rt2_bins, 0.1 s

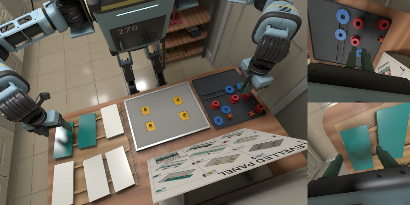R 447 -445 72, 2 1 -100, 12 99 1, 85. L 536 312 108, 1 -1 -100, 100 -1 1, 13. Base. Camera 811 -108 701, -50 9 -86, 30 95 -7

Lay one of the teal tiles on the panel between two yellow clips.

0 127 128 126 128 128 128 58 128 128 128 128 128 128 224 128 128 128
